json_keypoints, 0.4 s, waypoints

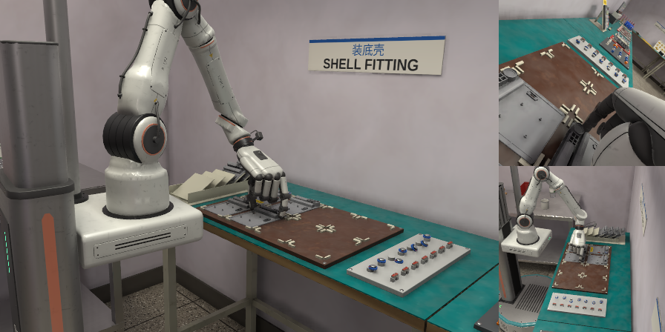R 470 5 22, -2 -2 -100, 18 -98 2, 60, tips 21 13 177, 21 124 178, 9 64 89, -14 61 79, -31 59 72. Base. Camera -341 -998 456, 58 78 -23, 81 -59 2
{"arm": {"points": [471.8, 7.7, 141.7, 462.5, 44.1, 20.9, 477.0, -34.7, 22.6], "thumb": [20.6, 12.6, 176.6], "index": [21.4, 123.7, 178.3], "middle": [8.9, 64.3, 88.5], "ring": [-14.0, 61.2, 79.5], "little": [-31.3, 59.3, 72.3]}, "base": [0.0, 0.0, 0.000]}

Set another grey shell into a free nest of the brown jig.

{"arm": {"points": [472.5, 10.1, 162.7, 462.6, 48.3, 41.6, 478.1, -35.6, 43.9], "thumb": [20.4, 8.1, 176.5], "index": [21.5, 126.5, 178.3], "middle": [8.9, 63.9, 88.9], "ring": [-14.5, 60.8, 79.9], "little": [-30.7, 59.3, 72.3]}, "base": [-0.1, 0.0, 0.000]}
